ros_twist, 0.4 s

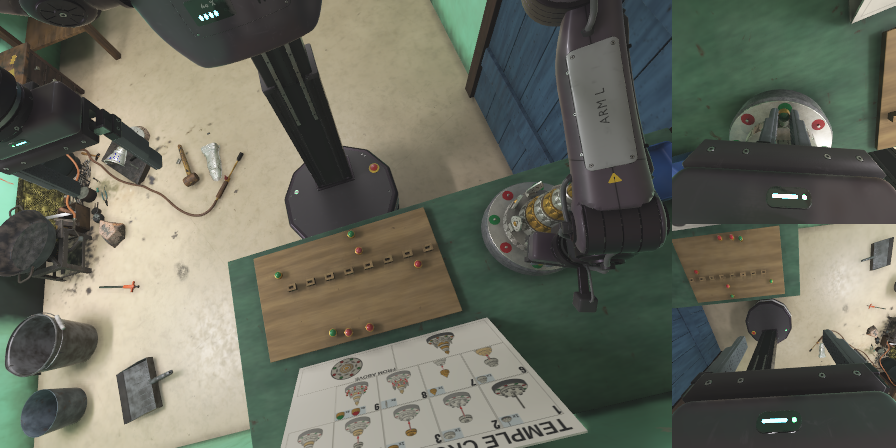R 363 -200 456, 0 0 -100, 0 -100 0, 110. L 571 403 71, -5 2 -100, -41 -91 0, 16. Base. Camera 640 101 778, -35 -10 -93, 23 95 -19

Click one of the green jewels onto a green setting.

right_twist: {linear: {x: 0.000, y: 0.000, z: 0.000}, angular: {x: 0.00, y: 0.00, z: 0.00}}
right_gripper: {position: 0.110}
left_twist: {linear: {x: 0.001, y: -0.002, z: -0.023}, angular: {x: 0.00, y: 0.00, z: 0.00}}
left_gripper: {position: 0.000}
cmd_vel: {linear: {x: 0.000, y: 0.000}, angular: {z: 0.000}}
